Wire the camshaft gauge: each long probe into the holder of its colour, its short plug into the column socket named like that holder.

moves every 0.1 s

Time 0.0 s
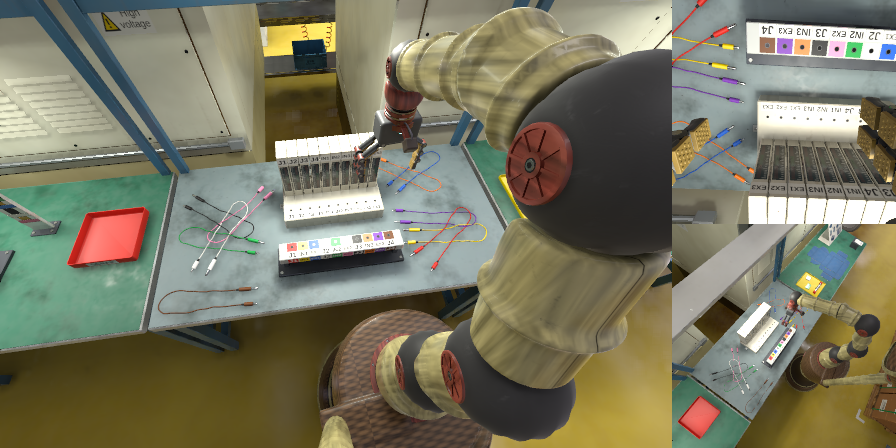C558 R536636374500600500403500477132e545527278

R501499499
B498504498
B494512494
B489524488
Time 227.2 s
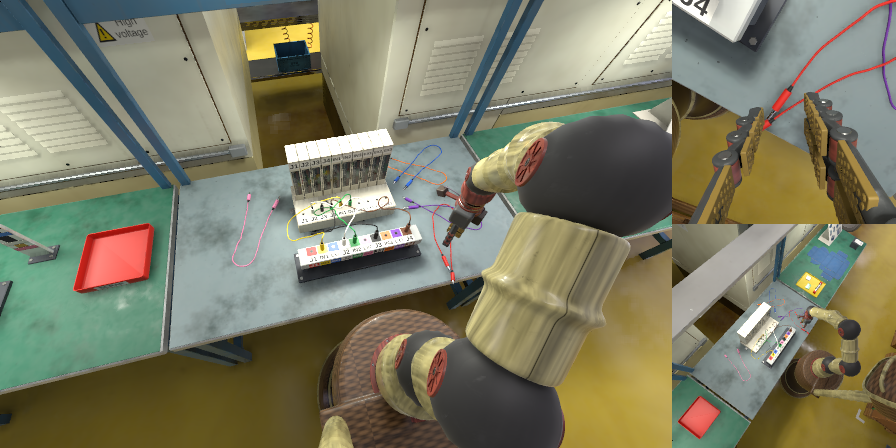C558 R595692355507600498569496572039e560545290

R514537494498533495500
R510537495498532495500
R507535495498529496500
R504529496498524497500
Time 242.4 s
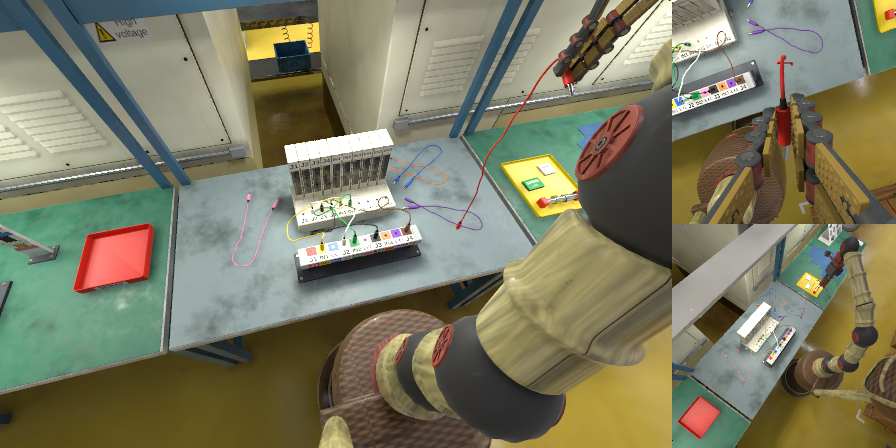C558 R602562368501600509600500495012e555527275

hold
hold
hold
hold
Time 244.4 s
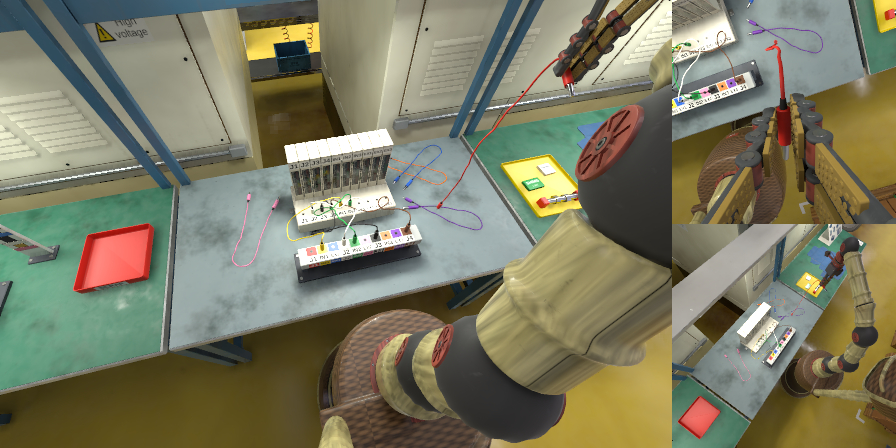C558 R602562368501600509600500495012e555527275

hold
hold
hold
hold
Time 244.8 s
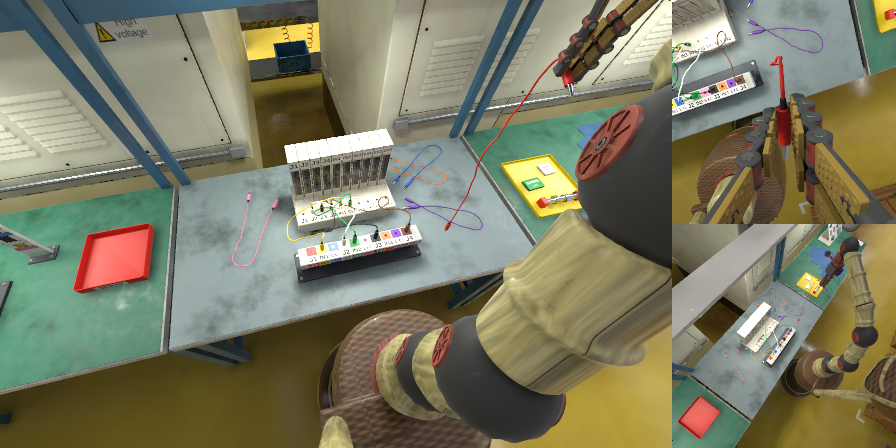C558 R602562368501600509600500495012e555527275

hold
hold
hold
hold
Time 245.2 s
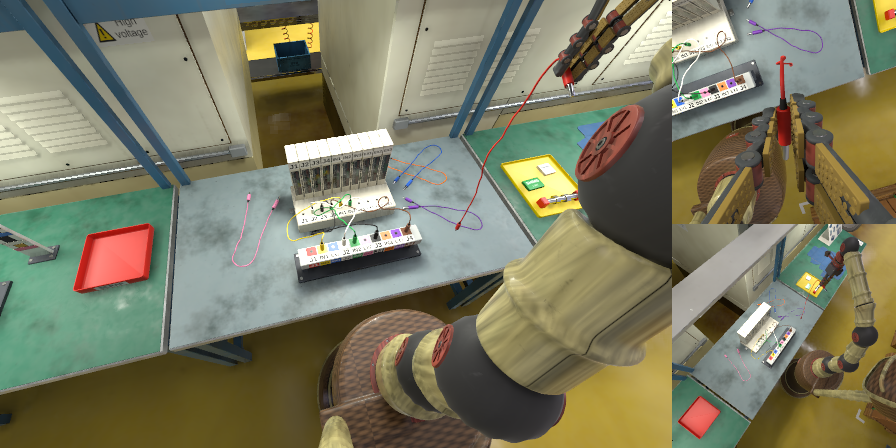C558 R602562368501600509600500495012e555527275

hold
hold
hold
hold
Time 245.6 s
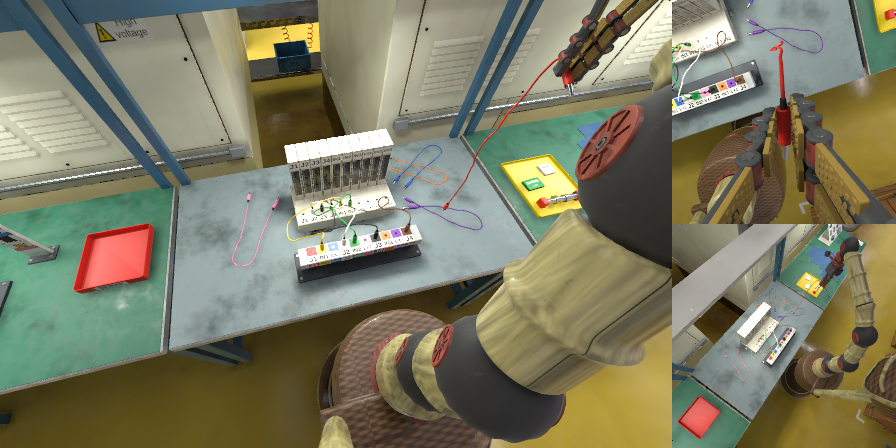C558 R602562368501600509600500495012e555527275

hold
hold
hold
hold
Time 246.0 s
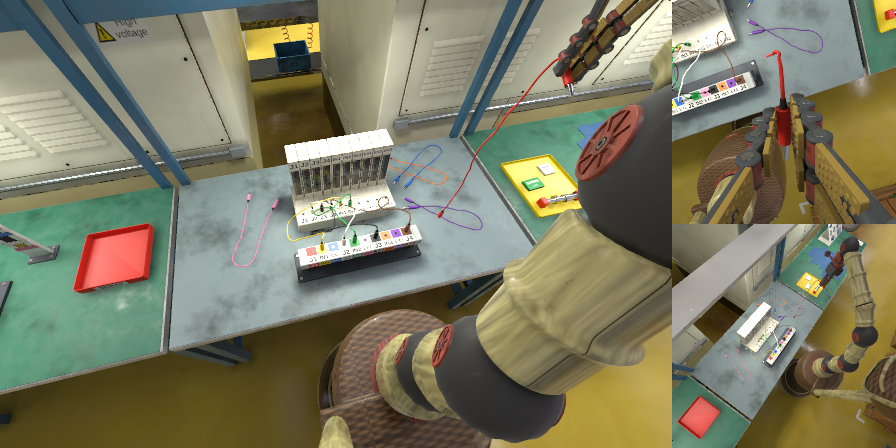C558 R602562368501600509600500495012e555527275

hold
hold
hold
hold
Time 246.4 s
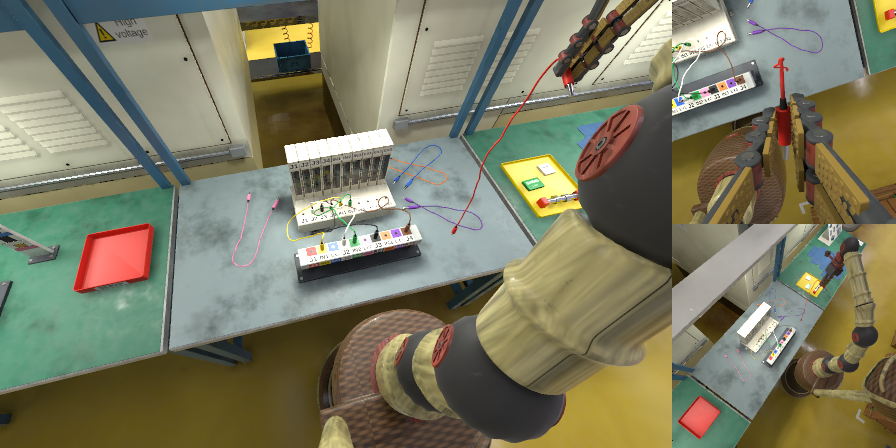C558 R602562368501600509600500495012e555527275

hold
hold
hold
hold
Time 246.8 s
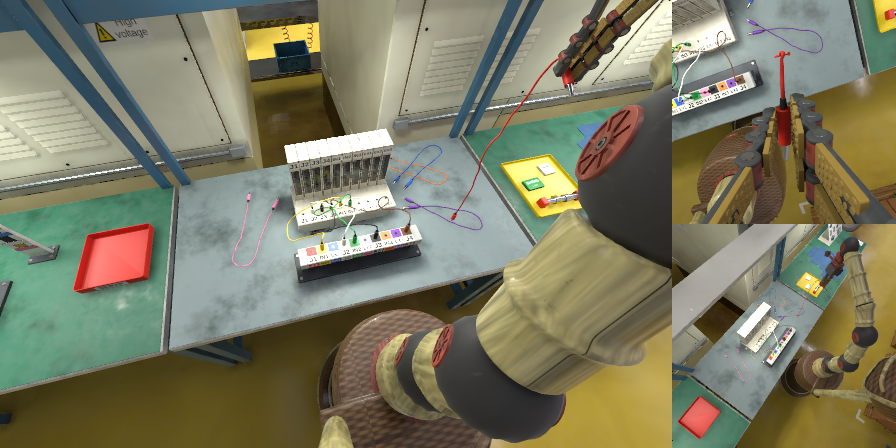C558 R602562368501600509600500495012e555527275

hold
hold
hold
hold
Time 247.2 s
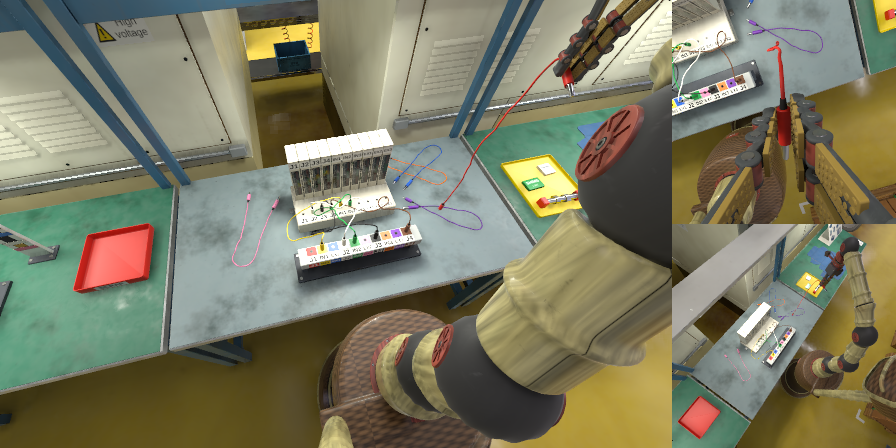C558 R602562368501600509600500495012e555527275

hold
hold
hold
hold
